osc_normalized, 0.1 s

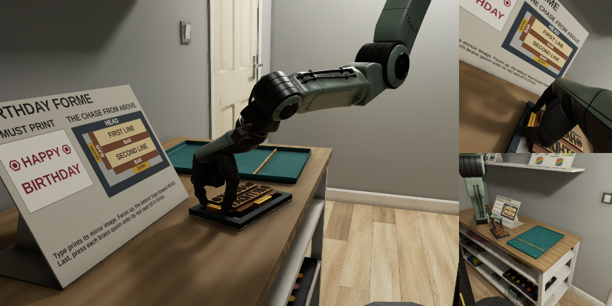R 394 521 41, 5 -1 -100, 99 -12 5, 23, tips 19 27 149, 20 86 150, 8 52 85, -13 51 74. Base. Camera -53 1205 349, 50 -83 -24, -86 -51 0

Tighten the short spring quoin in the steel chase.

[0.000, 0.000, 0.018, 0.000, 0.000, 0.000, 0.60, 0.000, 0.000, 0.000, 0.000, 0.000, 0.000, 0.000, -0.004, -0.007, 0.000, -0.006, 0.003, 0.000, 0.000, 0.000]
